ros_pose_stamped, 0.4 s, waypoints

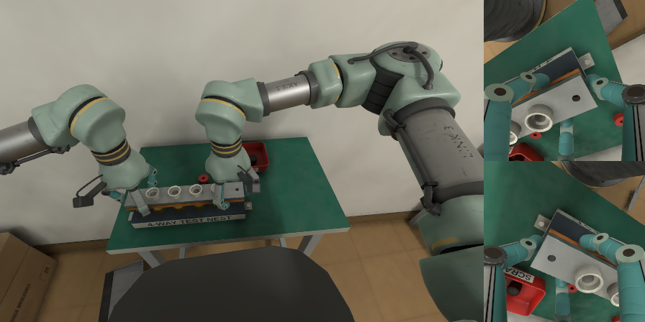R 410 -25 73, 0 -1 -100, 5 100 -1, 50, tips 0 -37 147, 29 12 146, -28 12 146. L 419 188 74, 0 1 -100, 4 100 1, 50, tips 0 36 147, 29 -12 146, -28 -12 146. Base. Camera 106 -10 502, 68 -10 -72, -14 -99 0
right_pose: {position: {x: 0.4096, y: -0.0251, z: 0.0726}, orientation: {x: -0.023, y: -1.000, z: 0.007, w: 0.002}}
right_gripper: {position: 0.0498}
right_thumb: {thumb_x: 0.0000, thumb_y: -0.0366, thumb_z: 0.1471}
right_index: {index_x: 0.0290, index_y: 0.0125, index_z: 0.1462}
right_middle: {middle_x: -0.0281, middle_y: 0.0120, middle_z: 0.1462}
left_pose: {position: {x: 0.4188, y: 0.1879, z: 0.0736}, orientation: {x: 0.019, y: 1.000, z: 0.003, w: 0.001}}
left_gripper: {position: 0.0497}
left_thumb: {thumb_x: 0.0000, thumb_y: 0.0362, thumb_z: 0.1469}
left_index: {index_x: 0.0287, index_y: -0.0124, index_z: 0.1462}
left_middle: {middle_x: -0.0284, middle_y: -0.0124, middle_z: 0.1461}
base: {forward: 0.0000, left: 0.0000, turn_left: 0.000}

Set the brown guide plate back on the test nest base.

right_pose: {position: {x: 0.4104, y: -0.0201, z: 0.0679}, orientation: {x: -0.024, y: -1.000, z: 0.001, w: -0.001}}
right_gripper: {position: 0.0341}
right_thumb: {thumb_x: 0.0000, thumb_y: -0.0218, thumb_z: 0.1434}
right_index: {index_x: 0.0161, index_y: 0.0107, index_z: 0.1424}
right_middle: {middle_x: -0.0171, middle_y: 0.0110, middle_z: 0.1432}
left_pose: {position: {x: 0.4181, y: 0.1839, z: 0.0682}, orientation: {x: 0.020, y: 1.000, z: -0.003, w: 0.002}}
left_gripper: {position: 0.0338}
left_thumb: {thumb_x: 0.0000, thumb_y: 0.0213, thumb_z: 0.1429}
left_index: {index_x: 0.0156, index_y: -0.0124, index_z: 0.1429}
left_middle: {middle_x: -0.0156, middle_y: -0.0103, middle_z: 0.1420}
base: {forward: 0.0000, left: -0.0001, turn_left: 0.000}
